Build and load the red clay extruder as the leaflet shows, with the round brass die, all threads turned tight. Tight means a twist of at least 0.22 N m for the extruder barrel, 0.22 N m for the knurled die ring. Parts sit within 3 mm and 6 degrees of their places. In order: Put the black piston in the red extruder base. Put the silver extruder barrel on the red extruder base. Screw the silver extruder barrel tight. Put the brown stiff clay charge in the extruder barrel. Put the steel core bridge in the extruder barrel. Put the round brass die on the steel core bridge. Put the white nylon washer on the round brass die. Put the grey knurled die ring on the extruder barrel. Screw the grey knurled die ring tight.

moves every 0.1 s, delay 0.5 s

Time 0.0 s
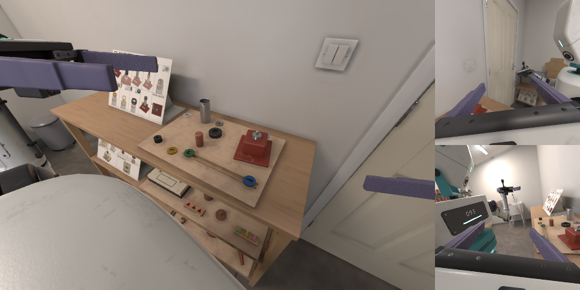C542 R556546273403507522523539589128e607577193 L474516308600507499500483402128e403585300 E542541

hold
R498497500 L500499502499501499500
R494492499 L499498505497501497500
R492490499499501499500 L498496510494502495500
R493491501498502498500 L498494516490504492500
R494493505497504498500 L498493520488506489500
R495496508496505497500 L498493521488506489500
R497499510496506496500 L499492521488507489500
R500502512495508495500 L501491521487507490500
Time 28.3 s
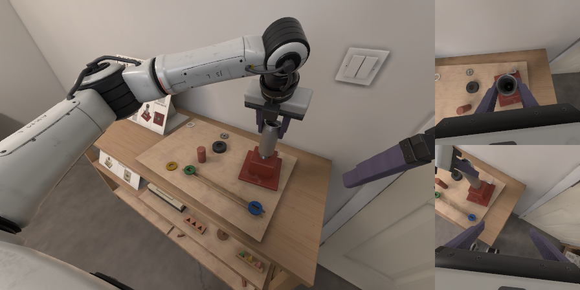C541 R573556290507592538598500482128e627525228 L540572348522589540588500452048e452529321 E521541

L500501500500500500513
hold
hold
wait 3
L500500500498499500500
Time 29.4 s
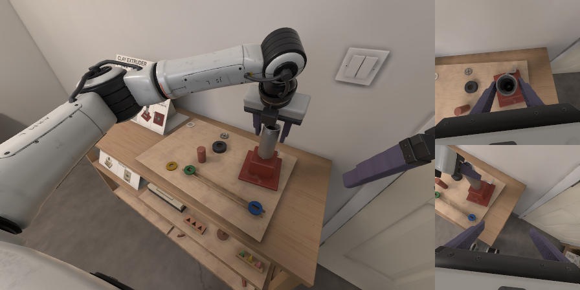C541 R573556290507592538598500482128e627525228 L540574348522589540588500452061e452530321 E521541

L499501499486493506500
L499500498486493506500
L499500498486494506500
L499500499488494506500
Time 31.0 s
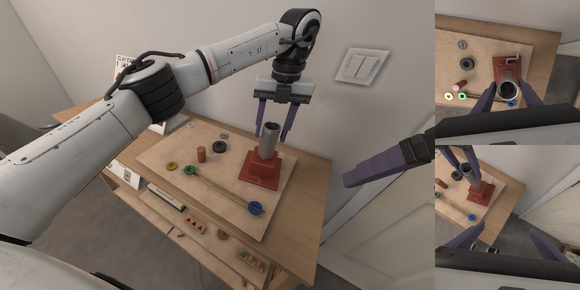C541 R573556290507592538598500482128e627525228 L539575346500600500597500476061e474526315 E521541

L500500500500446500500
L500500500500447500500
L500500499500449500500
L500500499500455500500
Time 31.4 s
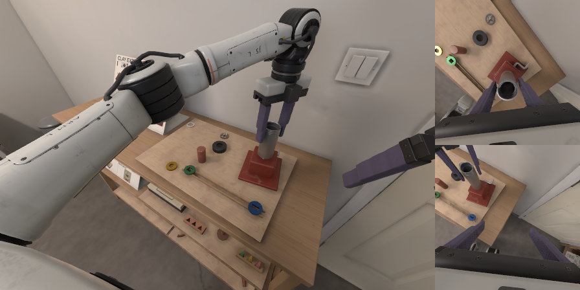C541 R573556290507592538598500482128e627525228 L539575346500600500587500549061e473526315 E521541

L500500500499474500500
L500500500499492500500
L500500500500499500500
L500500500500500500460
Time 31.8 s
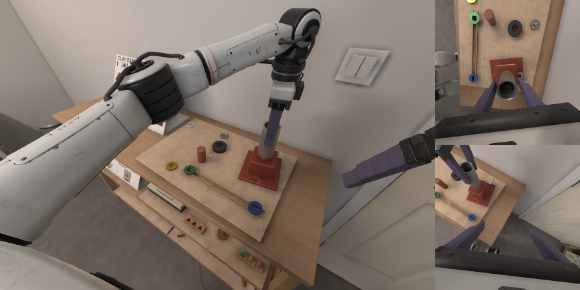C541 R573556290507592538598500482128e627525228 L539575346500600500532500595061e473526315 E521541

L500500500500500500460
L500500500500500500460
hold
L500500501500500500490
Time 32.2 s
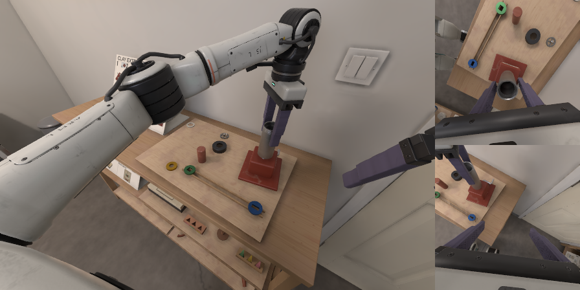C541 R573556290507592538598500482128e627525228 L539575346500600500490500599061e474526315 E521541

L500500500500500500490
L500500500500504500490
L500500500500521500500
L500501500500539500500
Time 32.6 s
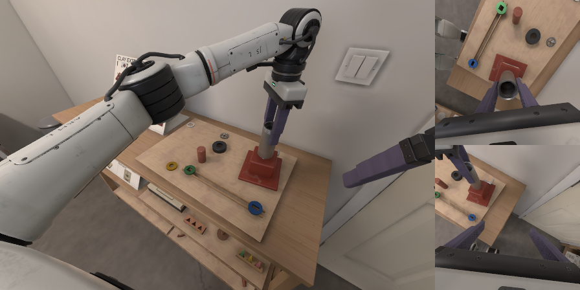C541 R573556290507592538598500482128e627525228 L539575346500600500490500599048e474526315 E521541

L500501500500549500500
L500501500500552500500
L500501500500553500500
L500501500500554500500
L500501500500554500500
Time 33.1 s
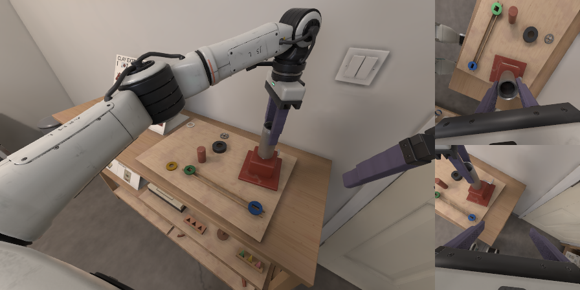C541 R573556290507592538598500482128e627525228 L539575346500600500504500600048e474526315 E521541

L500501500500554500500
L500501500500554500500
L500501500500554500500
L500501500500554500500
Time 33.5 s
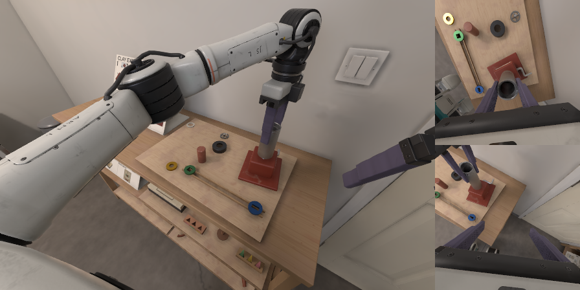C541 R573556290507592538598500482128e627525228 L539575346500600500573500568048e473526315 E521541

L500501500500554500500
L500501500500554500500
L500501500500554500500
L500501500500554500500
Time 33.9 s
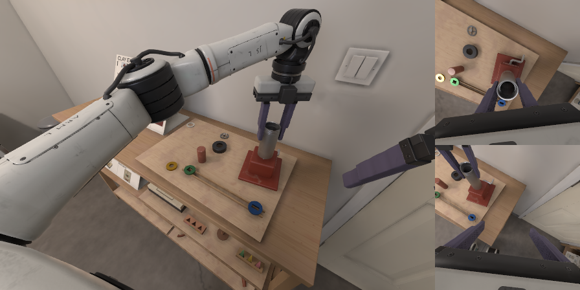C541 R573556290507592538598500482128e627525228 L539575346500600500600500492048e473525315 E521541

L500501500500554500500
L500501500500554500500
L500501500500554500500
L500501500500554500500
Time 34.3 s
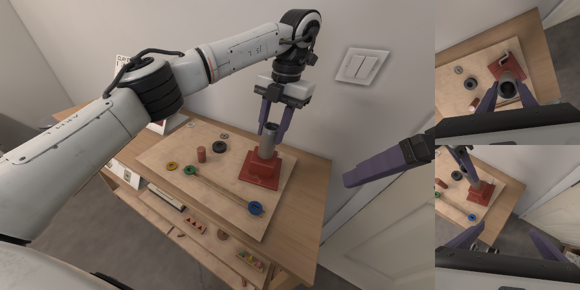C541 R573556290507592538598500482128e627525228 L539575346500600500569500428048e473525315 E521541

L500501500500554500500
L500501500500553500500
L500501500500553500500
L500501500500554500500
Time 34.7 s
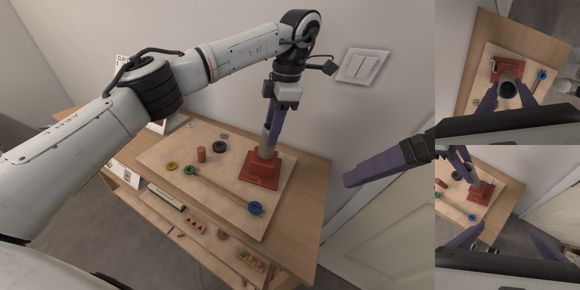C541 R573556290507592538598500482128e627525228 L539575346500600500493500400048e473525315 E521541

L500501500500554500500
L500501500500554500500
L500501500500554500500
L500501500500551500500
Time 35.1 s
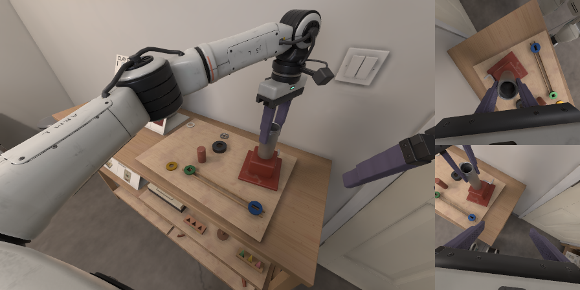C541 R573556290507592538598500482128e627525228 L539575346500600500416500446048e473525315 E521541

L500501500500545500500
L500501500500528500500
hold
hold
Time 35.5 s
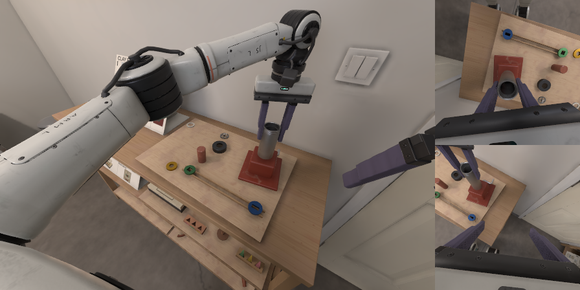C541 R573556290507592538598500482128e627525228 L539575346500600500401500516048e473524315 E521541

L500501500500500500500
hold
L500501500500500500513
hold
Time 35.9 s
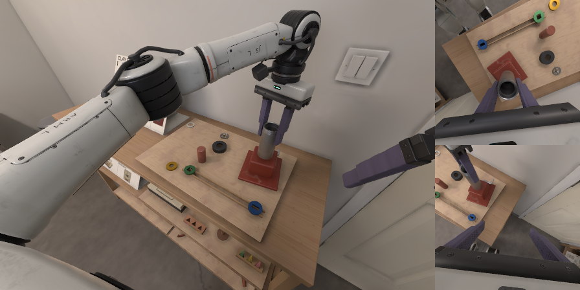C541 R573556290507592538598500482128e627525228 L539575346500600500438500578048e473524315 E521541

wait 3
L500500501
L500500501500496500500
L500499500500479500500
L500499500500461500500e502503500
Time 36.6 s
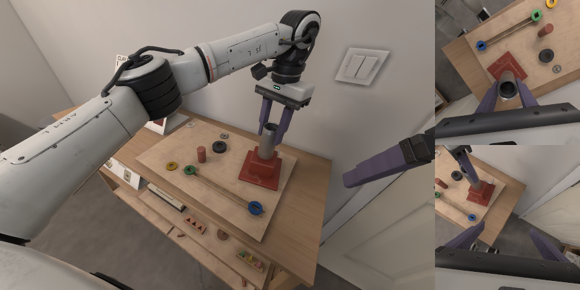C541 R573556290507592538598500482128e627525228 L539575346500600500439500579048e473524315 E521541

L500499500500451500500
L500500500500448500500
L500499500500447500500
L500500500500446500500
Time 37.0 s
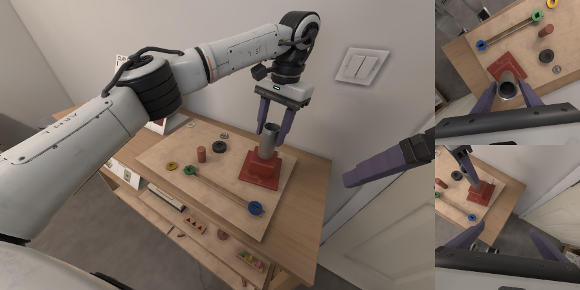C541 R573556290507592538598500482128e627525228 L539576346500600500437500578061e473525315 E521541

L500500499500446500500
L500500500500446500500
L500500500500446500500
L500500500500446500500
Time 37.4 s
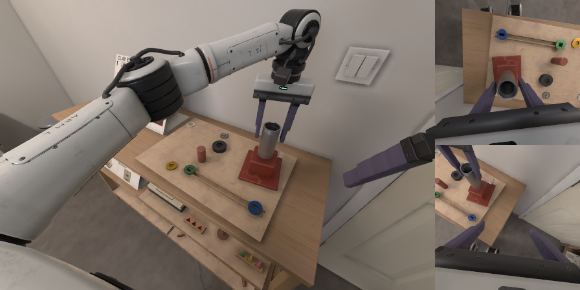C541 R573556290507592538598500482128e627524228 L539575346500600500402500520061e473525315 E521541

L500500500500447499500
L500500500500447499500
L500500500500446500500
L501500500500446500500
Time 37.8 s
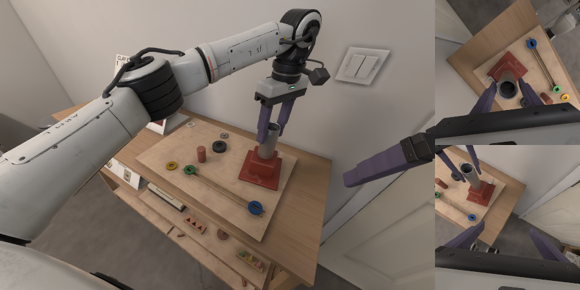C541 R573556290507592538598500482128e627525228 L539575346500600500414500449061e473525315 E521541

L501500500500446500500
L500500500500446500500
L500500500500447500500
L500500500500447500500
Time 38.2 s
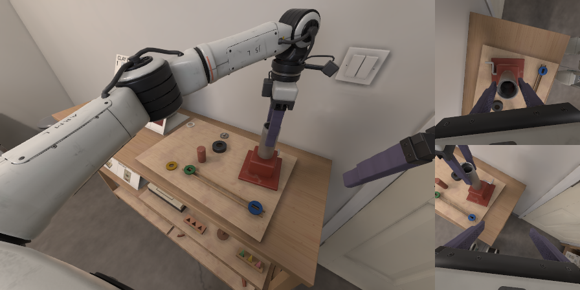C541 R573556290507592538598500482128e627525228 L539575346500600500489500401061e473525315 E521541

L500500500500446500500
L500500500500446500500
L500500500500446500500e501504500
L500500500500446500500
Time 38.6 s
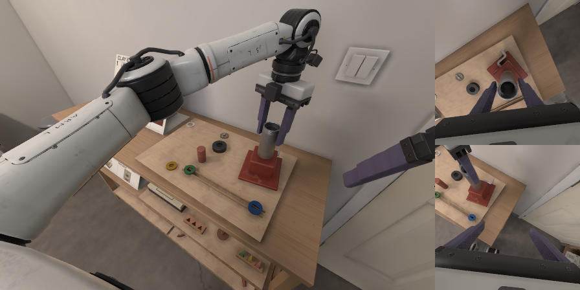C541 R573556290507592538598500482128e627525228 L539575346500600500567500425061e473525315 E521541

L500501500500446500500
L500500500500447500500
L499500500500447500500
L499500500500447500500
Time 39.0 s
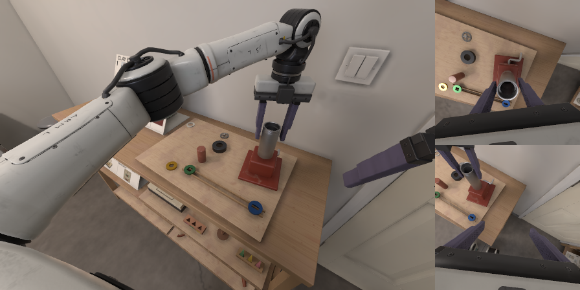C541 R573556290507592538598500482128e627525228 L539575346500600500600500498061e473525315 E521541

L500500500499449500500
L500500500499454500500
L500500499500472500500
hold
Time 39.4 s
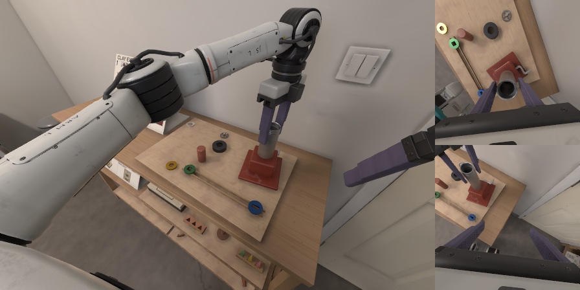C541 R573556290507592538598500482128e627524228 L539575346500600500576500565061e473526315 E521541

hold
L500500501500500500460
L500500501500500500460
L500500500500500500460
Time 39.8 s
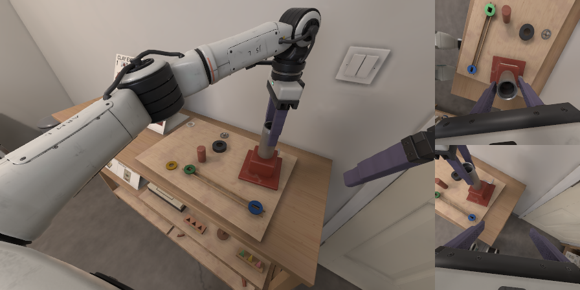C541 R573556290507592538598500482128e627524228 L539575346500600500498500600061e473526315 E521541

hold
L500500500500500500460
L500500500500500500490
L500500500500504500490
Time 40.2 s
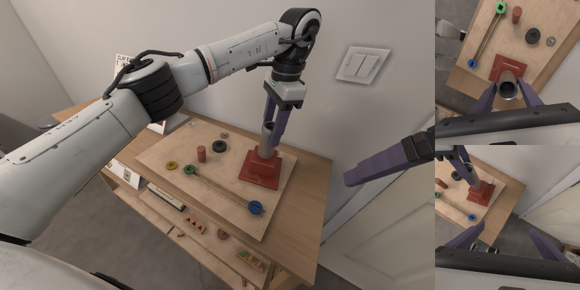C541 R573556290507592538598500482128e627524228 L539575346500600500490500600061e473526315 E521541

L500500500500521500490
L500500500500539500500
L500500500500549500500
L500500500500552500500
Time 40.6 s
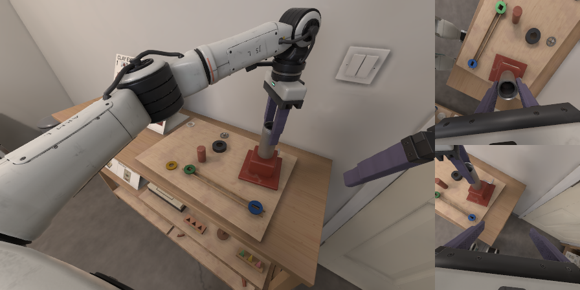C541 R573556290507592538598500482128e627524228 L539575346500600500490500600049e473526315 E521541

L500500500500554500500
L500500500500554500500
L500500500500554500500
L500500500501554500500
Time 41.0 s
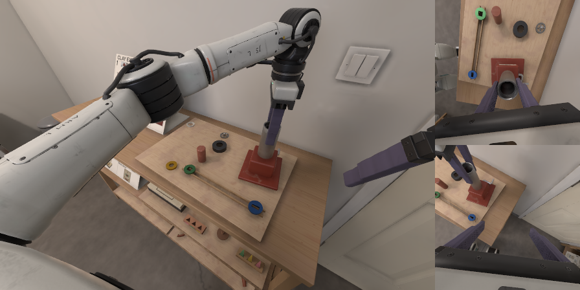C541 R573556290507592538598500482128e627524228 L539575346500600500522500598049e473526315 E521541

L500500500501554500500
L500500500501554500500
L500500500501554500500
L500500500501554500500
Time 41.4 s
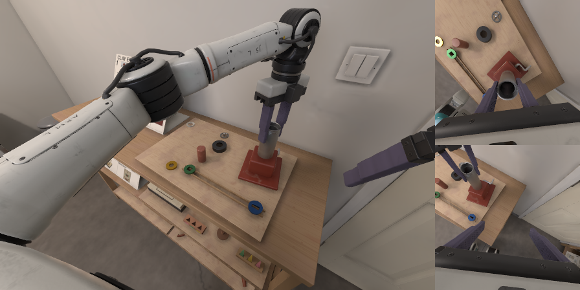C541 R573556290507592538598500482128e627524228 L539575346500600500591500542049e473525315 E521541

L500500500500554500500
L500500500500554500500
L500500500500554500500
L500500500500553500500
